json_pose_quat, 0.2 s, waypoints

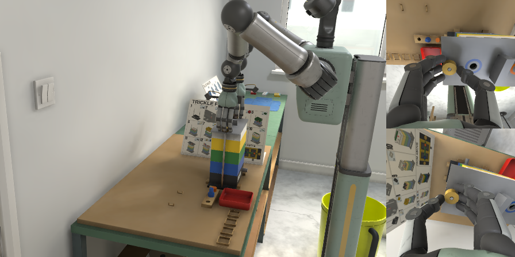R 396 -102 292, -1 0 -100, -32 95 0, 25, tips 0 -20 144, 23 16 146, 0 22 147, -23 17 146. L 391 109 292, 1 0 -100, -3 -100 0, 26, tips 0 20 145, 23 -18 146, 0 -23 147, -23 -18 146. Base. Camera 106 1603 739, 26 -92 -29, -96 -29 4
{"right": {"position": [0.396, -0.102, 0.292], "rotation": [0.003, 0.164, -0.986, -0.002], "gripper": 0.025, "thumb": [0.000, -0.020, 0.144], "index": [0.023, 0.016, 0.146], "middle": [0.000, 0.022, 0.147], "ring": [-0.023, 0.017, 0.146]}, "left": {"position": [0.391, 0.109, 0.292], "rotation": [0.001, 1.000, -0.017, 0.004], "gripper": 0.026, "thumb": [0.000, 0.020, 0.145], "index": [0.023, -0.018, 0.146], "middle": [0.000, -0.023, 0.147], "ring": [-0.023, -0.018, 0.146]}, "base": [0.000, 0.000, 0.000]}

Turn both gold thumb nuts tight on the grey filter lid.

{"right": {"position": [0.395, -0.103, 0.291], "rotation": [0.003, -0.073, -0.997, -0.003], "gripper": 0.010, "thumb": [0.000, -0.020, 0.145], "index": [0.023, 0.016, 0.147], "middle": [0.000, 0.017, 0.146], "ring": [-0.023, 0.018, 0.147]}, "left": {"position": [0.390, 0.110, 0.292], "rotation": [0.002, 0.967, -0.254, 0.003], "gripper": 0.011, "thumb": [0.000, 0.017, 0.144], "middle": [0.000, -0.020, 0.146]}}
